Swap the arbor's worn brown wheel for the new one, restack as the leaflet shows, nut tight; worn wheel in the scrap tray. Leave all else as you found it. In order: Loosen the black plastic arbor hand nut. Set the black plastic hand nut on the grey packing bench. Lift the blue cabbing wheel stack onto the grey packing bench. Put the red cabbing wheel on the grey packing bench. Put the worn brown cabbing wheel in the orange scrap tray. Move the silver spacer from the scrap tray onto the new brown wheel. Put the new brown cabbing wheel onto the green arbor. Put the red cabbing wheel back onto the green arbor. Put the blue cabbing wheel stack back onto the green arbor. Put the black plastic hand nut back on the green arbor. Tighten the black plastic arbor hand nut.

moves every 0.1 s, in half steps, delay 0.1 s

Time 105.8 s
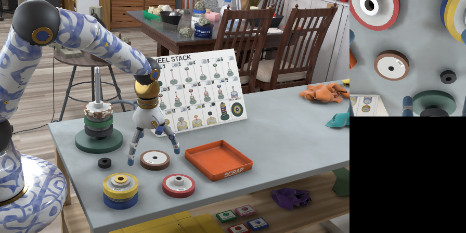C526 R484656514508599510401507509142t500418646i571541646m429541646e428554461

R414476555511486497500
R414476555511486497500
R420480551511488497500
R432484541511488497500
R443488536510490498500e444490517
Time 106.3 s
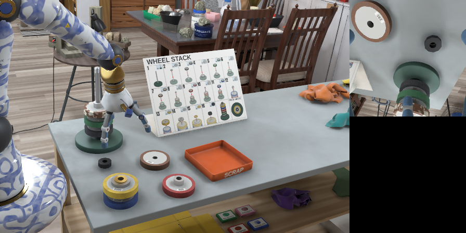C526 R465650526511598519401511499142t500418646i571541646m429541646e406546469

R442490540510488498500e481498475
R430484545513484496500e504504439
R419480553514482494500e503504441
R414480562511488497500e496502473
R423488564507494499500e491498504
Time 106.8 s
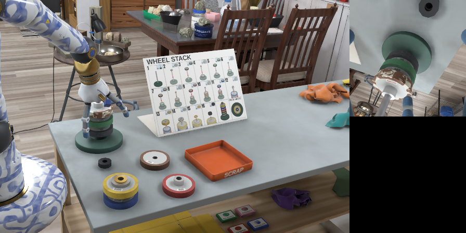C526 R446647540513595529402517489142t500418646i571541646m429541646e403547461

R442498556504496500500e495498522
R464502540504496502500e502498523
R485502521e503500511
Re504500502
hold
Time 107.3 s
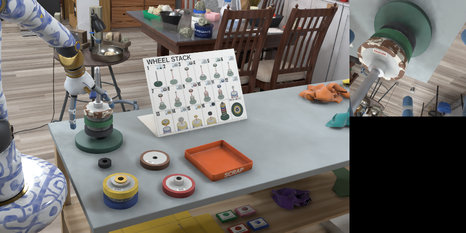C526 R437647550512594532402517487142t500418646i571541646m429541646e402546465

hold
R503514517
R506528532
R510532539
R514530534501500498500t500504500i497498500m503498500
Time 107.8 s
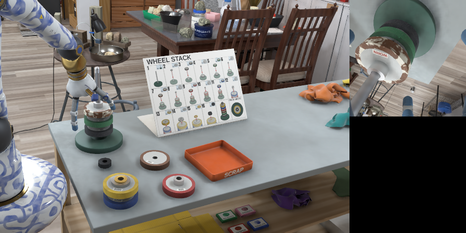C526 R438651555511594531402516486142t500418646i571541646m429541646e396546478

R514528530t500509500i492495500m508496500
R513526527t500513500i490494500m511494500
R508516515t500511500i490494500m510494500
Rt500508500i490494500m510494500
Rt500505500i492495500m504498500
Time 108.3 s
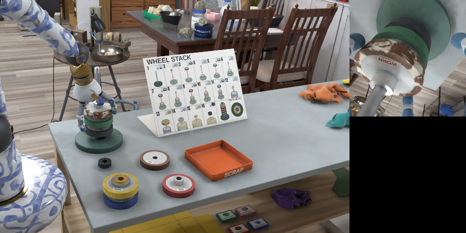C526 R441657560512594532402517487117t500433646i558533647m442533647e389548493

Rt500497501i496498500m504498500
Rt500498501i495497500m506496500
Rt500511502i481489500m521488500
Rt500525501i467481496m534480496
Rt500528500i468481494m535479494
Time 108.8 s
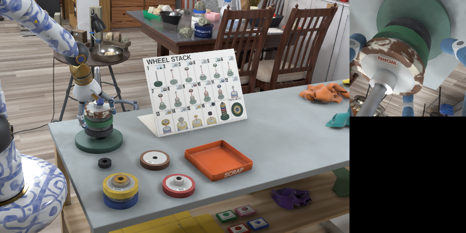C526 R441656561512594532402517487090t500434648i531518646m452532647e389548493

Rt500522500i481489495m529478494
R498498495t500523498i500500499m520479496
R498474495t500517499i509506502m513481498
R498446495t500514500i513508503m508482499
R496428494t500511500i512507502m506484499
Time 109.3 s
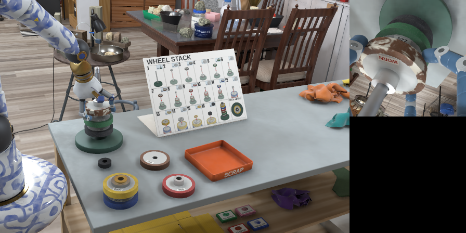C526 R441651561512594532402517487090t500435646i530518645m452533647e390547488

R499426497497500501500t500509501i509505501m506487500
R501434498489500503500t500508501i507504500m507490500
R503444499478500507500t500508501i506503500m507492500
R504452502472500510500t500507501i505503500m507493500e451512574
R503454504469500513500t500506501e457522593
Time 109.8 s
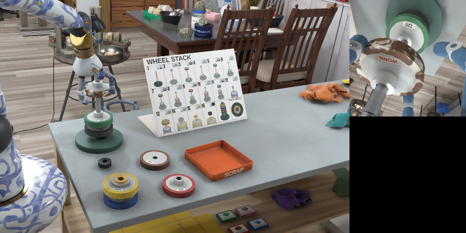C526 R441634560507598518402510485100t500434646i542524646m448532647e389547487

R504456505466498514500t500505501i503502501m507493500e469530601
R504458506466498514500e485534596
R502460505477500511500m506493500
R502460501489500503500
R501450498503500499500
